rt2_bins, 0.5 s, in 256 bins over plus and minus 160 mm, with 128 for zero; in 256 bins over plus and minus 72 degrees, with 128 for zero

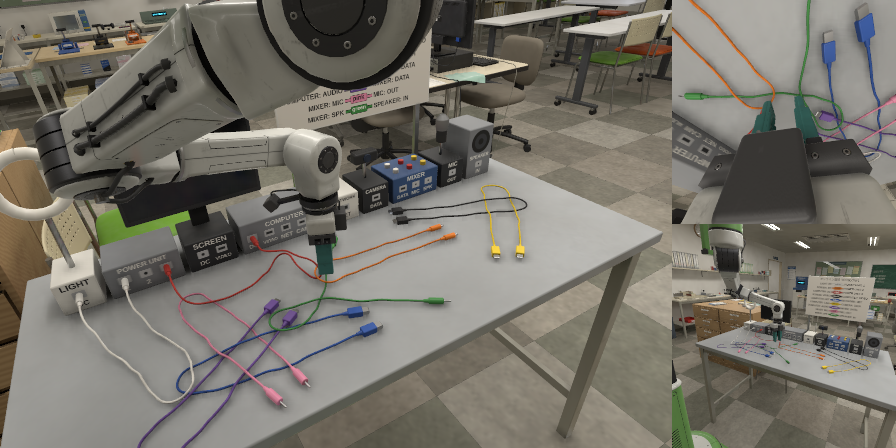R 650 -96 873, 0 0 -100, -90 43 0, 30. Base. Camera 41 173 1371, 76 -37 -53, -48 -88 -7

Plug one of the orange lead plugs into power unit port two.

0 129 121 151 129 128 136 173 128 128 128
